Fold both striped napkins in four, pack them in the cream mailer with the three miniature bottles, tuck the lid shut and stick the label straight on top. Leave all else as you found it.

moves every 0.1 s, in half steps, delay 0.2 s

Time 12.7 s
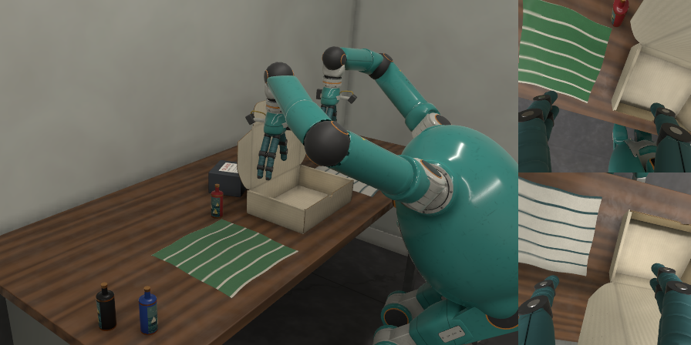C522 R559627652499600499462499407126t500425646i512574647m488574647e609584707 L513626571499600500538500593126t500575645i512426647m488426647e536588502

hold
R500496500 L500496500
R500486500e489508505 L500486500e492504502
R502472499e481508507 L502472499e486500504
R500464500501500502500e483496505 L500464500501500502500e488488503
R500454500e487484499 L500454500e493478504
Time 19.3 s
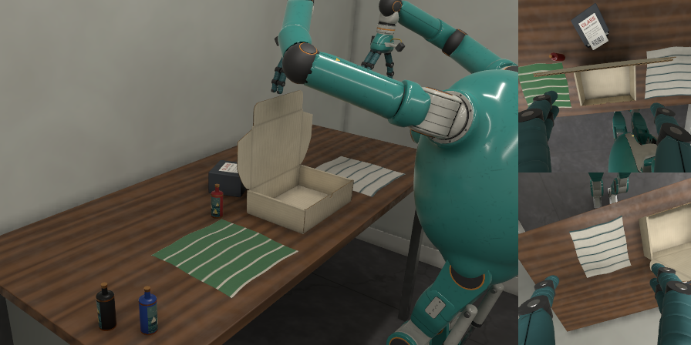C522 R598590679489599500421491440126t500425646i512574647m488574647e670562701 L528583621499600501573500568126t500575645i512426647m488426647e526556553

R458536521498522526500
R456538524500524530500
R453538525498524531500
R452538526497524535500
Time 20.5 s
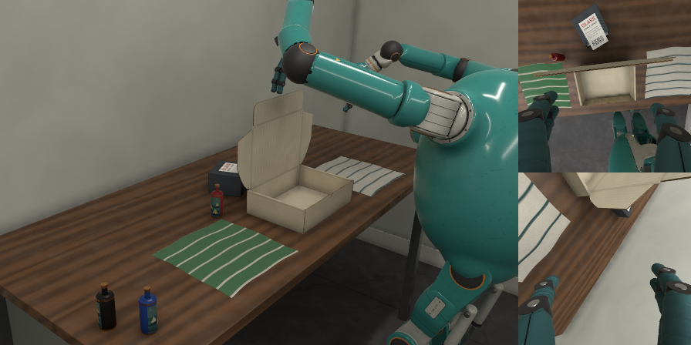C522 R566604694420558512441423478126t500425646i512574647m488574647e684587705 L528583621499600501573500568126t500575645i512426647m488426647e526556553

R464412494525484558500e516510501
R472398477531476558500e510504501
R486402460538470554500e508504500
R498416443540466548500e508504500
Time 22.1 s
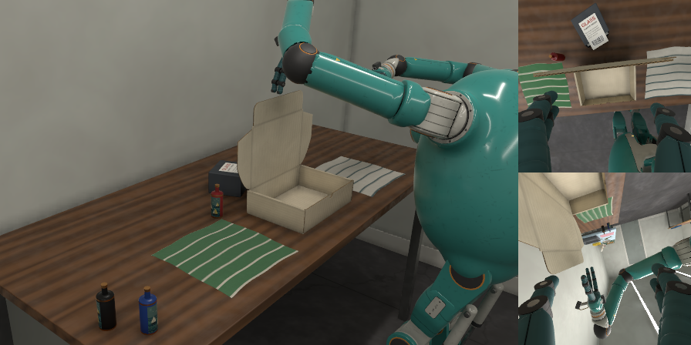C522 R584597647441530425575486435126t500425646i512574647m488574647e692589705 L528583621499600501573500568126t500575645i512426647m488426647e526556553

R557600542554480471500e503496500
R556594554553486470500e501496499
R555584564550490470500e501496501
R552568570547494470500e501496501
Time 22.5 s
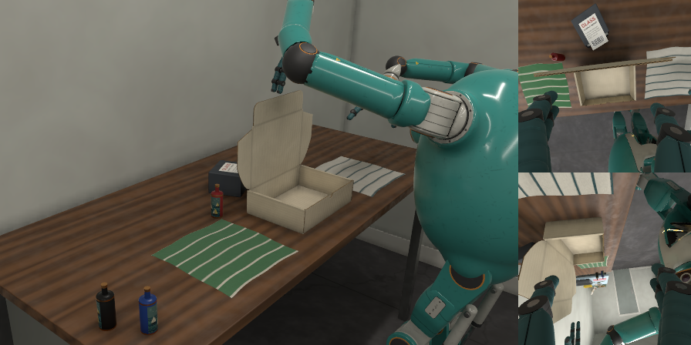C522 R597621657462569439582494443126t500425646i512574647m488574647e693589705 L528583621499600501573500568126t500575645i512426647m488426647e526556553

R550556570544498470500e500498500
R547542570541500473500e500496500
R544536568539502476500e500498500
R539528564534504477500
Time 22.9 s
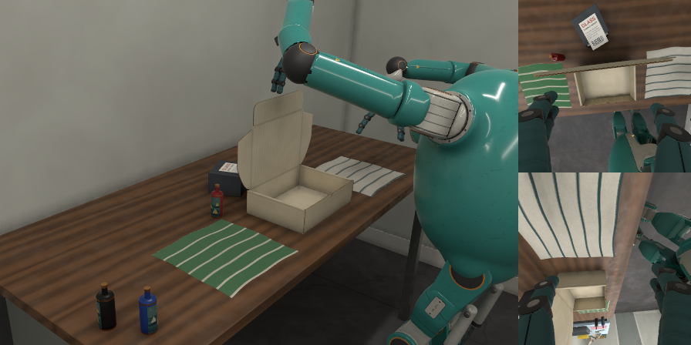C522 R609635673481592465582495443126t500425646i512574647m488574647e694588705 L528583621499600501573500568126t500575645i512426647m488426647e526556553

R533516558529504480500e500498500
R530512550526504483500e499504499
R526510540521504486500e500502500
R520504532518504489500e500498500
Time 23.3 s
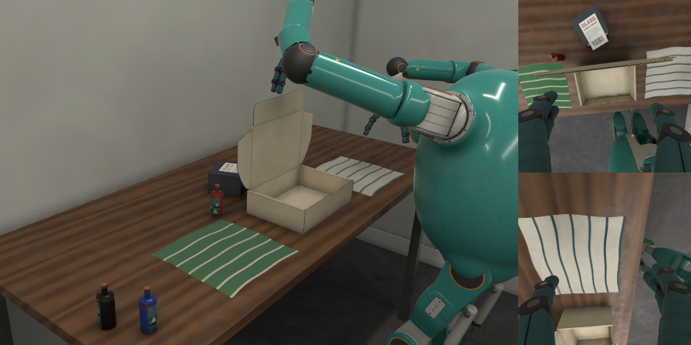C522 R618640687495599488579497439126t500425646i512574647m488574647e694588705 L528583621499600501573500568126t500575645i512426647m488426647e526556553

R515502525514502491500e499500501
R509500517510502495500
R505502507
R501498501501500499500
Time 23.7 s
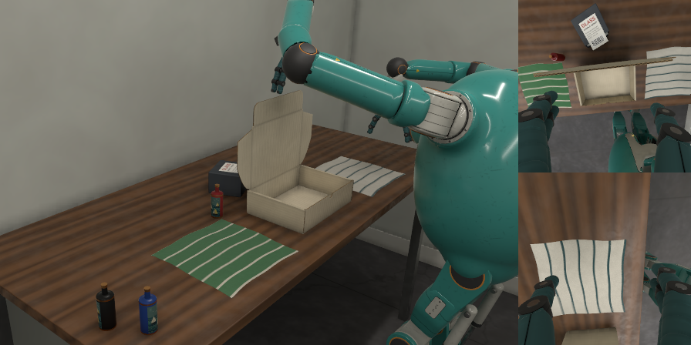C522 R621641693501600498578498437126t500425646i512574647m488574647e695588705 L528583621499600501573500568126t500575645i512426647m488426647e526556553

hold
hold
R496504504t500503500i500497500m500497500 L506510505500492500500t500497500i500503500m500503500e503492500
R491506510t500512500i500488500m500488500 L515522514500484500500t500488500i500512500m500512500e504486498
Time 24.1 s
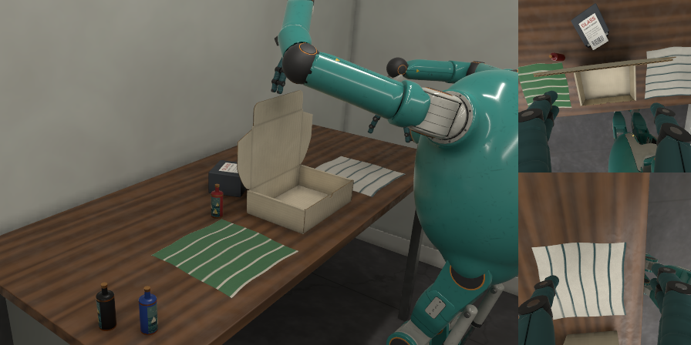C522 R621640693502600499578498437126t500425646i512574647m488574647e694588705 L528583621499600501573500568126t500575645i512426647m488426647e526556553

R485508516t500512500 L526534522500474503500t500488500i500512500m500512500e507480504
R478512521t500510499i500490499m500490499 L535548530500464503500t500490500i500511500m500511500e505492513
R477512525t500507500i500489500m500489500 L541550535502458504500t500493500i500511500m500511500e504502522
R477516525t500506500i500489500m500489500 L541560535502454504500t500494500i500511500m500511500
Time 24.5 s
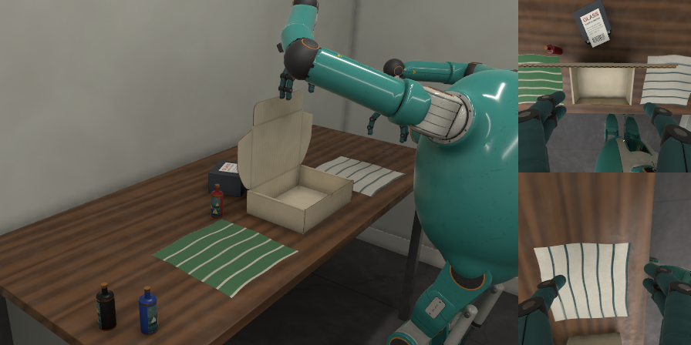C522 R618642696502600499578498437106t500438646i512561647m488561647e692589705 L534590626498600500558501581106t500562646i512439647m488439647e527553554

R474514528t500505500i500488500m500488500 L543560537502454504500t500495500i500511500m500511500
R473514527t500506500i500489500m500489500 L541558538502454504500t500494500i500511500m500511500
R476512526t500507500i500488500m500488500 L544556538502454504500t500493500i500511500m500511500
R477514525t500508500i500488500m500488500 L543558537500454503500t500492500i500511500m500511500
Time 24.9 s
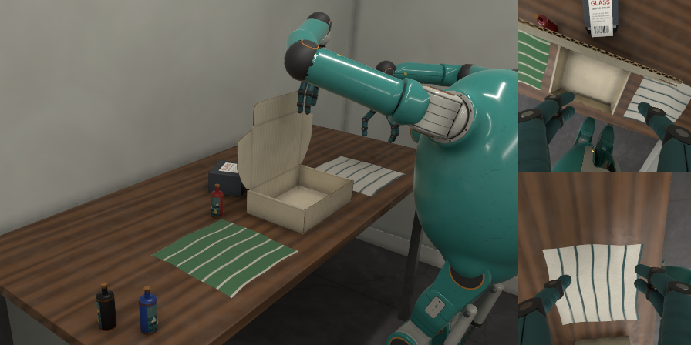C522 R613645702502600499578498437085t500445646i512547647m488547647e686591705 L543603634494600500527502596086t500555646i512453647m488453647e527556562

R480516522t500509500i500488500m500488500 L541558538501454501500t500491500i500512500m500512500
R482518516t500509500i500494500m500494500 L540560539501454501500t500491500i500511500m500511500
R491520510t500509500i500495500m500495500 L538558541501456499500t500491500i500505500m500505500
R496524504t500509500i500496500m500496500 L536558541503456497500t500491500i500504500m500504500
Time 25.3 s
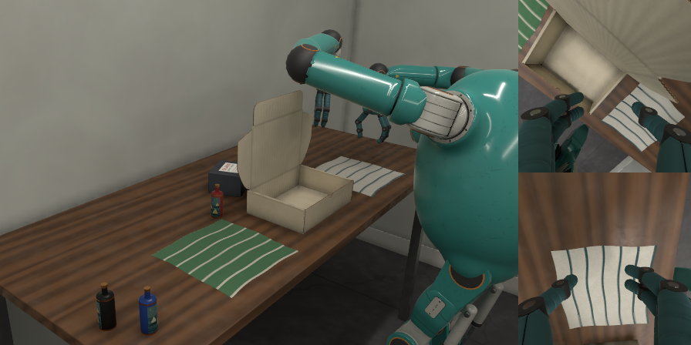C522 R608649707502600499578498437062t500455646i512534647m488534647e682592704 L552616642493600498492501600061t500545646i512466647m488466647e530561573

R499524501t500511500 L536558541503456497500t500489500
R500524500t500507499i500493499m500493499 L536560541501456499500t500494499i500507499m500507499
R500526500t500503500i500499500m500499500 L536558541503456497500i500501499m500501499
R500526500t500507499i500496499m500496499 L536558541503456497500t500498500i500499500m500499500e521526542
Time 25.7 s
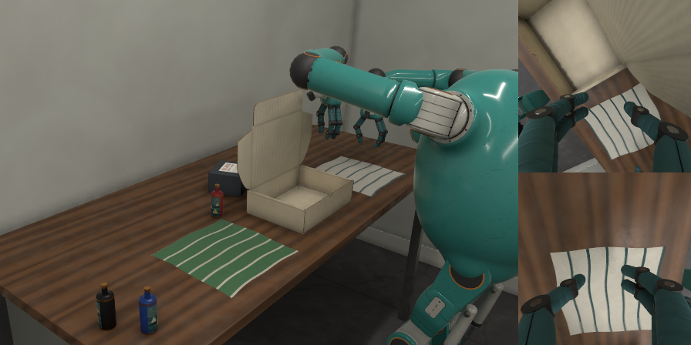C522 R607654708502600499578498437046t500467646i512530647m488530647e681595704 L561630652496600497459501591046t500534646i512471647m488471647e534567584

R500526500t500502500i500502500m500502500 L536560541503456497500t500498500e523526543
R500526500 L534558540503458497500
R500524500t500498500 L528558534503464497500
R500520500 L519554526501474499500
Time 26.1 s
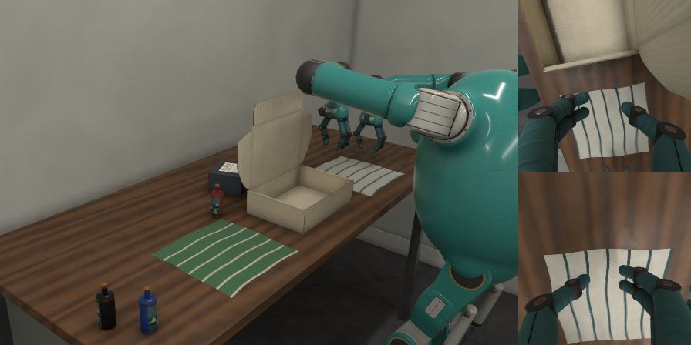C522 R608660708502600499578498437041t500470645i512529646m488529646e681598704 L569643661500600498431502572044t500532646i512470647m488470647e539574594

R501518499 L512556514501486499500
R500512500 L504554504501494499500
R500506500 L500552500
L500548500
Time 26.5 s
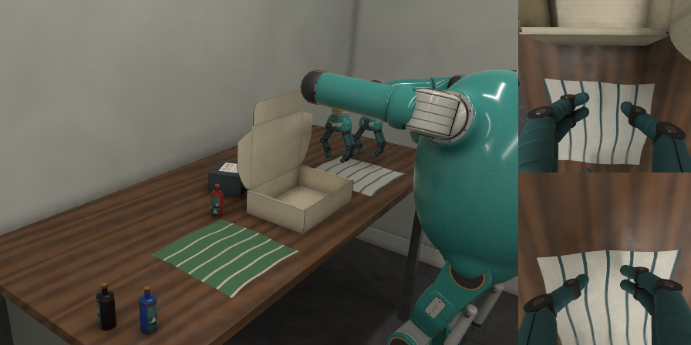C522 R607664708502600499578498437044t500469645i512530646m488530646e681600703 L572655664502600498422502563044t500532645i512470647m488470647e542581598

L500536500
L500522500
L500512500
hold
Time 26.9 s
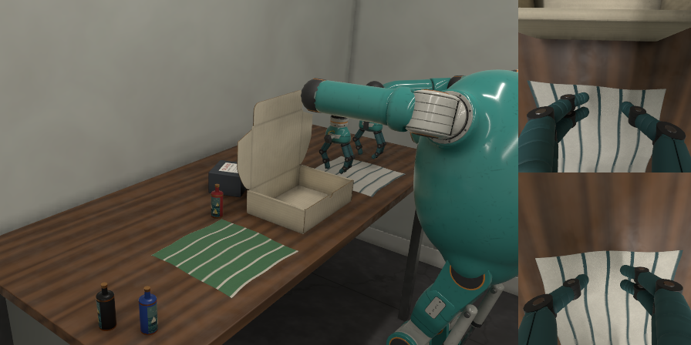C522 R608664708502600499578498437044t500469645i512530646m488530646e681600703 L572663665502600499422502563044t500532645i512470647m488470647e542586598

hold
hold
R500504500 L500504500
R503514500 L503514500501502501500
R504522498499502501500 L503520500
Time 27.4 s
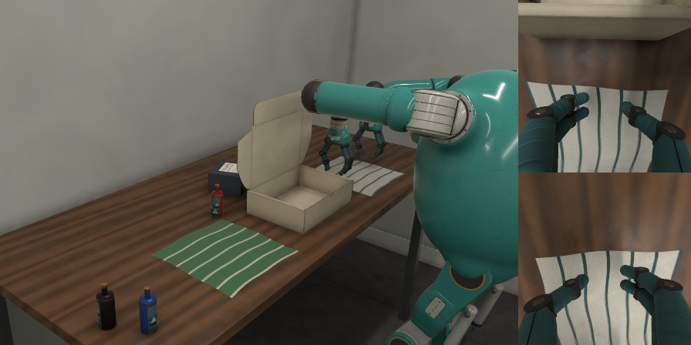C522 R608664708502600499578498437044t500469645i512530646m488530646e681600703 L572664665502600499422502563044t500532645i512470647m488470647e542587598

R503522500 L501520501
R503518500 L501516501
R501514499 L501514501
R500510500 L500510500
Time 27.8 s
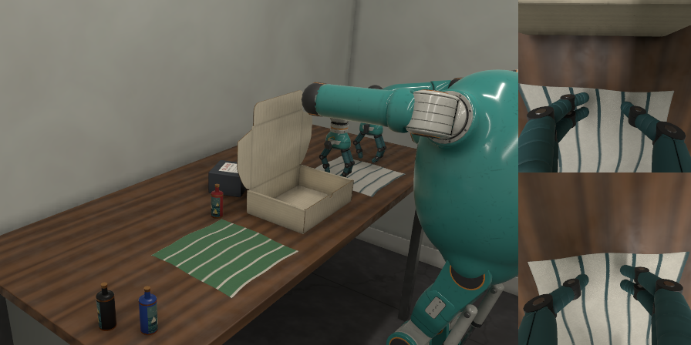C522 R608669707501600498577498436044t500469645i512530646m488530646e682602703 L572668665501600499423501563044t500532645i512470647m488470647e543589599

R500508500 L499508499
R500508500 L500508500
R500506500 L500508500
R500506500 L500508500
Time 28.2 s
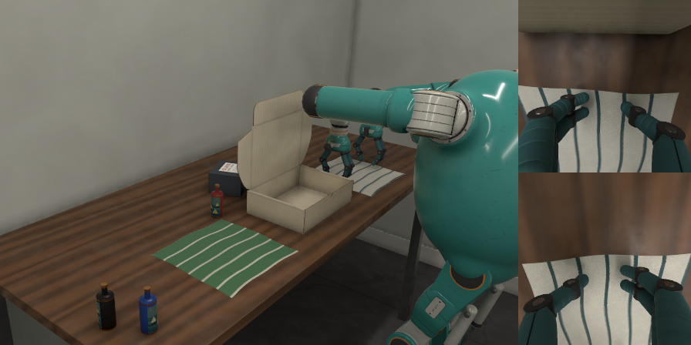C522 R608671707501600498577498436044t500469645i512530646m488530646e682603702 L572670665501600499423501563044t500532645i512470647m488470647e543590599

R500506500 L500506500
R500508500 L500506500
R500508500 L500508500
R501508499 L500508500
